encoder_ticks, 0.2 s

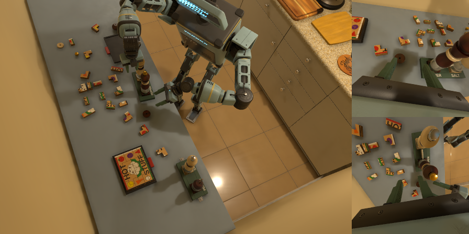R joints 149 21 -112 72 -59 92 166, 571 -147 271, 1 -1 -100, -85 52 -2, 40. L joints 113 38 -91 112 -123 46 41, 566 30 131, 54 -55 -64, -71 -70 0, 68. Torso joints 413. Base. Camera 1221 465 1514, -41 -18 -90, -59 80 10
3747,2283,768,2862,1381,3090,3941,40,3338,2479,1014,3319,649,2573,2516,68,413,0,0,2048

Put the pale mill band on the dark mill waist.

3750,2290,767,2872,1378,3089,3940,40,3333,2473,1015,3317,632,2581,2534,68,413,1,1,2049
